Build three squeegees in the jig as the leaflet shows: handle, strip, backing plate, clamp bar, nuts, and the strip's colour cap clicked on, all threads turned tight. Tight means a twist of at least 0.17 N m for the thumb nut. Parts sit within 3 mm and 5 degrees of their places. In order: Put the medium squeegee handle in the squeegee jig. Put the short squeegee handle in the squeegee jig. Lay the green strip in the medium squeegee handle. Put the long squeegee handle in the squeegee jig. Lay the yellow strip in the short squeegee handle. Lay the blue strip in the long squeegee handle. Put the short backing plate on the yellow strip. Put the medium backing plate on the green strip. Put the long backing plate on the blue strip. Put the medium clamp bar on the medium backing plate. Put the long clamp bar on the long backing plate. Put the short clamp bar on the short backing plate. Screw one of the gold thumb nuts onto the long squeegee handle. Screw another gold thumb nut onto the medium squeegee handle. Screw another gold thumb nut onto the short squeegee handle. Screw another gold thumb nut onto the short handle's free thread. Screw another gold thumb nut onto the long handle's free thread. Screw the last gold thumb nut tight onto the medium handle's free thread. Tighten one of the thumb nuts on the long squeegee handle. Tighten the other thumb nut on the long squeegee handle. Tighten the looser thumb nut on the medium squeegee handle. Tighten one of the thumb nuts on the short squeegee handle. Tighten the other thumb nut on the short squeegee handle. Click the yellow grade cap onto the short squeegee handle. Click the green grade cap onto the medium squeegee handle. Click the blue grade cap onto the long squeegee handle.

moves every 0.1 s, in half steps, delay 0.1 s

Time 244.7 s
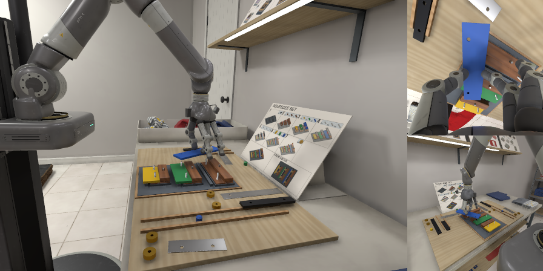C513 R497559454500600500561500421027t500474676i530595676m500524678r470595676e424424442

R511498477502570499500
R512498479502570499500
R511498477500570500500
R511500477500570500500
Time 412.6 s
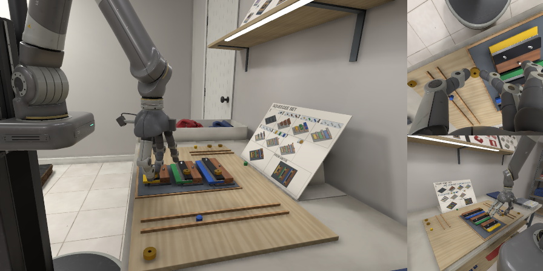C513 R465560397500600502511498599019t500477676i530605671m500520678r470606671e406414412

R494500536501418502500
R493500535502418499500
R491498536502418499500
R493498537500418500500
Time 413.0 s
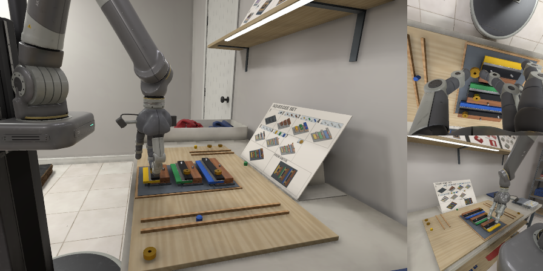C513 R464560405499600502450498586019t500477676i530605671m500520678r470606671e404413412

R494500536500418500500
R495500531500428500500
R495500521500450500500
R496500515500466500500
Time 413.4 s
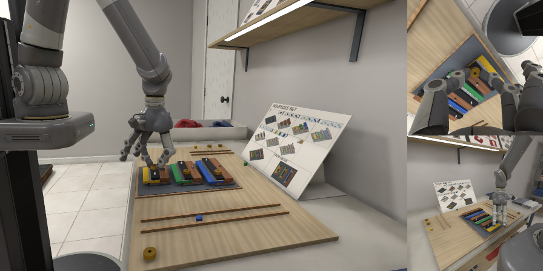C513 R462560413498600500409498542019t500477676i530605671m500520678r470606671e403413413

R498500514501470502500e500502490
R498502514501470502500e500504473
R497512510502478499500e507508468
R497520507502486499500e514510475
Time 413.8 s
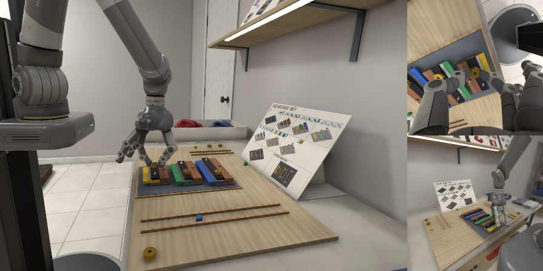C513 R462560416497600500401497517019t500477676i530605671m500520678r470606671e403413410

R501514504500492500500e513506488
Re505502496
hold
hold
